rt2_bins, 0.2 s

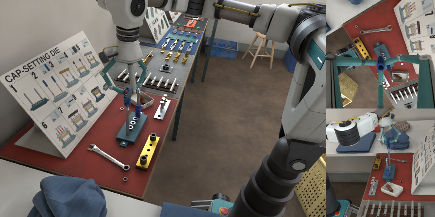R 536 15 172, 0 0 -100, 56 -83 0, 17, tips 0 -15 167, 14 8 167, -13 7 167. Base. Camera 313 575 597, 15 -79 -60, -96 -25 9

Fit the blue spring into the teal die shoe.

0 128 128 120 129 128 129 251 128 128 128 128 128 128 128 128 128 128 128 128
